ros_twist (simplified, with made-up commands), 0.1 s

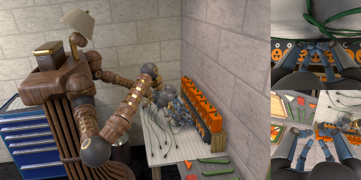R 571 -353 411, 42 11 -90, 44 84 31, 35, tips 0 -28 179, 27 0 178, 0 27 178, -27 0 178. L 800 22 44, 79 -9 -61, -35 75 -56, 4, tips 0 15 177, 16 -6 177, 2 -8 173, -8 3 173. Base. Camera 364 -1204 986, 2 90 -44, 99 -7 -10

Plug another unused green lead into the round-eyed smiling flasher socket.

right_twist: {linear: {x: 0.000, y: 0.000, z: 0.000}, angular: {x: 0.00, y: 0.00, z: 0.00}}
right_gripper: {position: 0.036}
right_thumb: {thumb_x: 0.000, thumb_y: 0.000, thumb_z: 0.000}
right_index: {index_x: 0.000, index_y: 0.000, index_z: 0.000}
right_middle: {middle_x: 0.000, middle_y: 0.000, middle_z: 0.000}
right_ring: {ring_x: 0.000, ring_y: 0.000, ring_z: 0.000}
left_twist: {linear: {x: 0.013, y: -0.002, z: 0.001}, angular: {x: 0.00, y: 0.00, z: 0.00}}
left_gripper: {position: 0.000}
left_thumb: {thumb_x: 0.000, thumb_y: 0.088, thumb_z: 0.041}
left_index: {index_x: 0.114, index_y: -0.002, index_z: 0.060}
left_middle: {middle_x: 0.000, middle_y: -0.111, middle_z: 0.061}
left_ring: {ring_x: -0.109, ring_y: 0.004, ring_z: 0.060}
cmd_vel: {linear: {x: -0.003, y: -0.001}, angular: {z: 0.00}}
